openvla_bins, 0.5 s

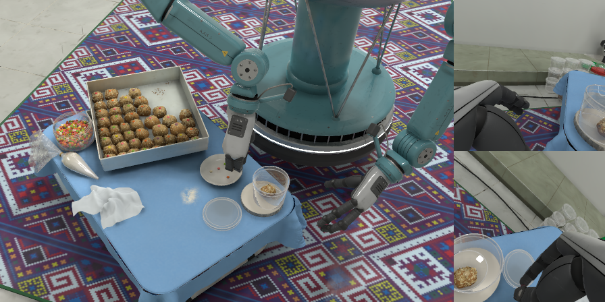R 30 28 1010, 4 54 84, -37 79 -48, 0, tips 16 37 124, 16 56 125, 6 44 72. L 223 117 1032, -74 31 59, 24 -69 68, 96, tips 15 12 123, 21 -106 124, 4 -106 125. Camera 851, 2 -70 -72

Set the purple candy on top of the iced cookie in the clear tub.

155 132 126 118 85 86 0 128 128 128 128 128 128 128 128 128 128 128 128 128 128 128 255 128 128 128 128 128 128 128 128 128
